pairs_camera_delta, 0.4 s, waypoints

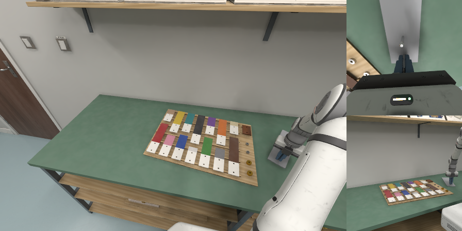R 548 219 769, 0 76 65, 75 43 -50, 5. Base. Camera 698, 0 -76 -65

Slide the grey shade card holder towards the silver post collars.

position x=-16 y=+24 z=-30 rotation rx=+0.1 ry=+0.7 rz=+1.4 grip=-5 | base forward=+0 left=+0 turn_left=+0.0
